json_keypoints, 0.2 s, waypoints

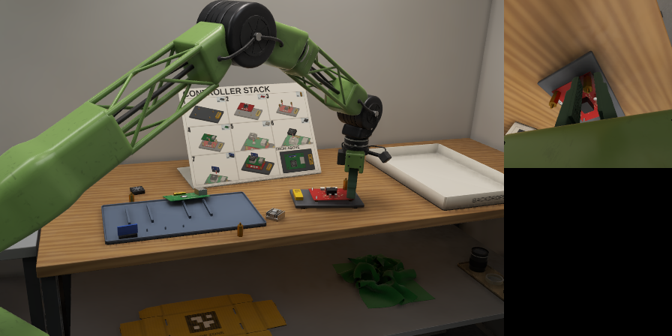R 1035 -267 845, -1 1 -100, -92 -40 1, 21. Base. Camera -244 -797 1402, 78 52 -33, 56 -83 2
{"arm": {"points": [1037.1, -267.5, 965.2, 1054.3, -258.3, 845.0, 1016.3, -274.8, 845.4]}, "base": [0.0, 0.0, 0.000]}

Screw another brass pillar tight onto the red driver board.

{"arm": {"points": [1037.1, -267.5, 965.1, 1047.8, -261.9, 845.0, 1023.0, -271.1, 845.3]}}
